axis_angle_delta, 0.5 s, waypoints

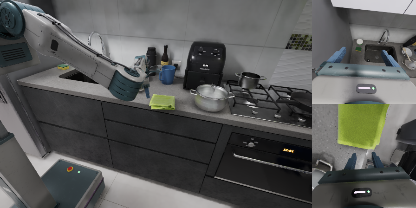R 425 -568 969, 6 -17 -98, -93 -36 1, 47. L 426 391 1566, 82 0 -58, 0 -100 0, 110. Camera -368 -835 1411, 82 22 -52, 28 -96 3

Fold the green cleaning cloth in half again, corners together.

right position: -2.6 -2.2 -1.8; rotation: 0.57 0.33 0.76 27.4; gripper: 3.6
left position: 0.0 -0.1 0.0
